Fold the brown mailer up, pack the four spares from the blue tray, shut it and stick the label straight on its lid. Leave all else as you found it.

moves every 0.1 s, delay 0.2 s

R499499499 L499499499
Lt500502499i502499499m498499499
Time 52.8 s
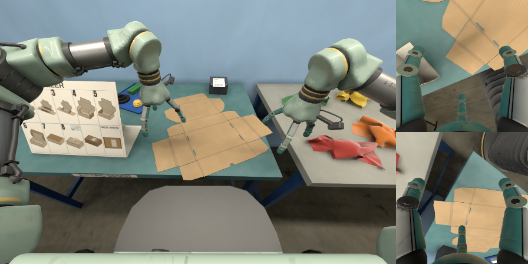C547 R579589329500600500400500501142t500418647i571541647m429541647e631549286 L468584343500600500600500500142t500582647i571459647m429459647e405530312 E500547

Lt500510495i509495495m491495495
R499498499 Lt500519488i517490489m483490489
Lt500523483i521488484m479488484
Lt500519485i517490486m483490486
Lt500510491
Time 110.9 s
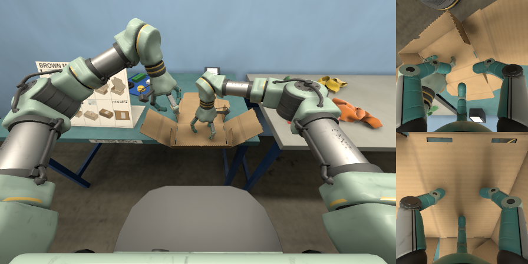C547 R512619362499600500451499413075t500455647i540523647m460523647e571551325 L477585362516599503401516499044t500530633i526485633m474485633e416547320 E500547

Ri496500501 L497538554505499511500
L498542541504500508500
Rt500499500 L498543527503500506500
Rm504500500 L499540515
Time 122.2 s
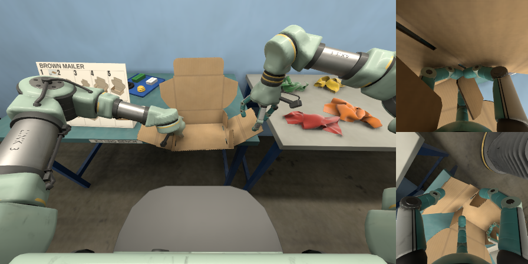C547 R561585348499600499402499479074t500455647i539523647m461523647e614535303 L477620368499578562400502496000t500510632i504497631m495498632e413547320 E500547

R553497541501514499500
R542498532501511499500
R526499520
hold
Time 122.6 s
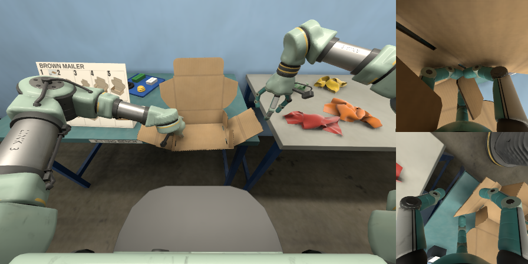C547 R578585361499600500400499493074t500455647i539523647m461523647e615534302 L477620368499578562400502496000t500510632i504497631m495498632e413547320 E500547

R503499503
hold
R500499500500500500500
hold
hold
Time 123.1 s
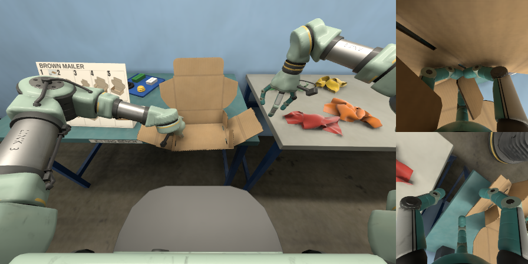C547 R581585363500600500400500495074t500455647i539523647m461523647e615534302 L477620368499578562400502496000t500510632i504497631m495498632e413547320 E500547

hold
Rt500497501i503501501m498501501
Rt500486502i512506502m489506502
Rt500473502i523513502m477513502
Rt500469499i527516499m472516499
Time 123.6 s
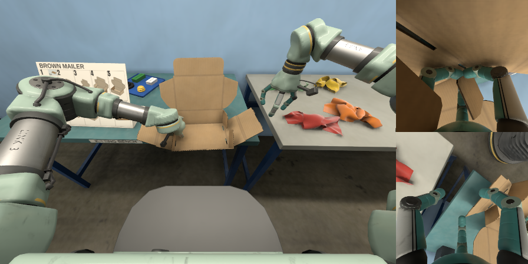C547 R581585363500600500400500495077t500454647i540523647m460523647e615534302 L477620368499578562400502496000t500510632i504497631m495498632e413547320 E500547

Rt500478498i521513497m478512497
Rt500487497
hold
Rt500497499
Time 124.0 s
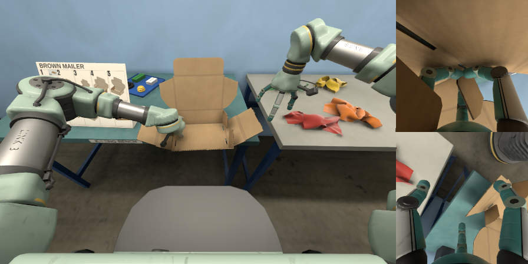C547 R581585363500600500400500495142t500421648i568539647m432539647e615534302 L477620368499578562400502496000t500510632i504497631m495498632e413547320 E500547

Rt500499500i501500500
R499502500t500506500i496497500m504498500
R499514500t500514500i489493500m511494500
R500527500m511494500
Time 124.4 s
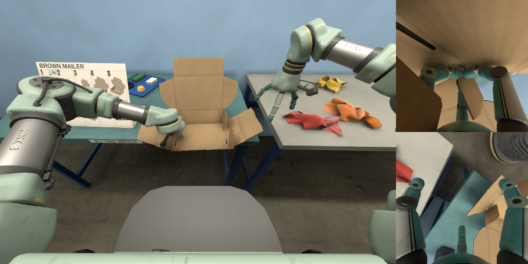C547 R581585363500600500400500495142t500417646i571541646m429540646e615534302 L477620368499578562400502496000t500510632i504497631m495498632e413547320 E500547

R500535500t500510500i490494500m510495500
R498536500t500506500i490494500m510494500
R496533500t500505500i489494500m510494500
R492528499t500505500i490494500m510494500
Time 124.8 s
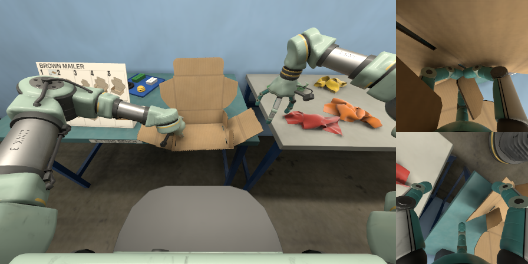C547 R581593363500600500400500495119t500432647i558533647m442534647e616539303 L477620368499578562400502496000t500510632i504497631m495498632e413547320 E500547

R475519498t500506500i490494500m510494500
R457509498t500507500i490494500m510494500
R447494497t500509500i490494500m510494500
R447480497t500509500i490495500m510494500
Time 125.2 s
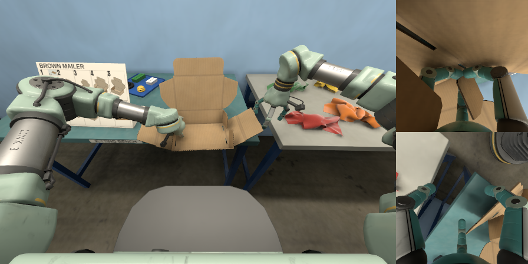C547 R577601363500600500400500496095t500439647i546526647m454526647e614544305 L476620368499578562400502496000t500510632i504498631m495498632e413547320 E500547

R449472497t500509500i495498500m504498500
R449472497t500509500i495498500m505498500
R448478497t500511500
R448485498t500503500i494497499m506496499
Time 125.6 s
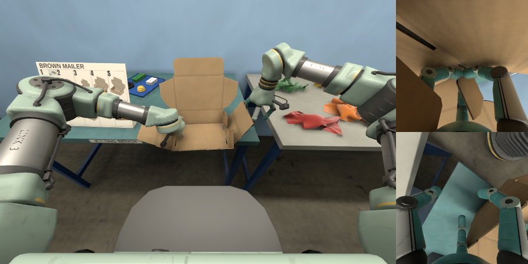C547 R561596362500600500400500495073t500450647i536520647m463521647e606540310 L477620368499578562400502496000t500510632i504497631m495498632e413546320 E500547

R451493498t500513497i481489494m519489494
R454500498t500523493i470483487m530483487
R459508498t500503500i505503501m496503501
R464515498i516509505m484510505
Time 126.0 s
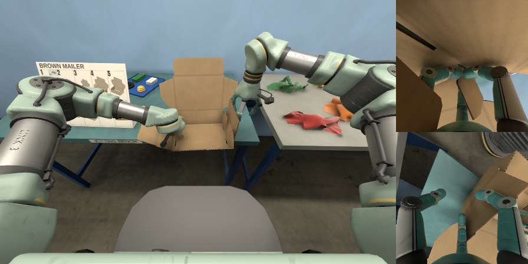C547 R546591361500600500400500495047t500462645i524514644m475514644e597538316 L477620368499578562400502496000t500510632i504497631m495498632e414546320 E500547

R472521498t500488504i521512507m475515508
R479525498i513508502m482511503
R486528499i509506501m487509501
R491529499i507506501
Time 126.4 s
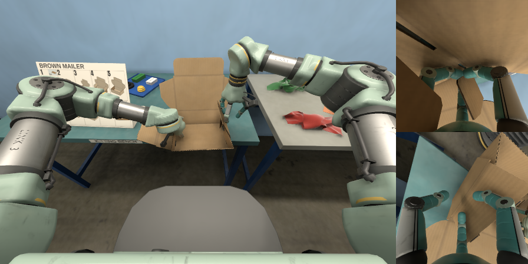C547 R535596361500600500400500496058t500462647i532517646m468517646e590542319 L477620368499578562400502496000t500510632i504497631m495498632e414547320 E500547

R496530500m491508501
R499529500
R503531500m494506502
R505529500i505504503m502499501
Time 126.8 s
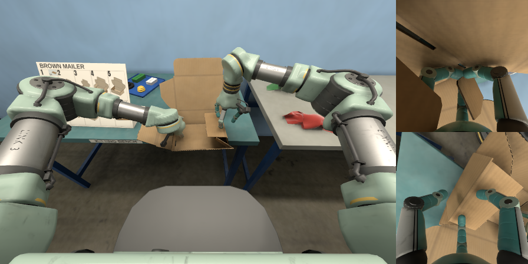C547 R532602361499600501400499496066t500461647i535519645m462522646e589546320 L477620368499578563400502497000t500510632i504497631m495498632e414547320 E500547

R506519500i502499502m508495500
Ri499498501m509493499
Rt500505499i497497499m505496498
Rt500518495i479487493m518488494
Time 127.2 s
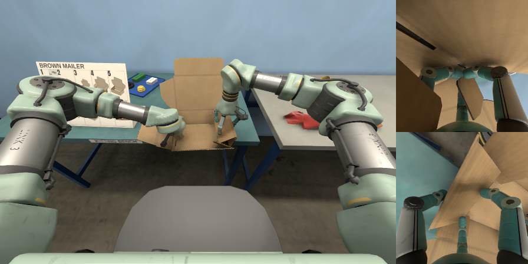C547 R533610361500600500400500495072t500460647i540524648m461524648e590551320 L477620368499578563400502496000t500510632i504497631m495498632e414546320 E500547

Rt500528490i466480486m530482488
Rt500523491i472483488m524485490
Rt500517495i486491495m513491496
Rt500513497i496495500
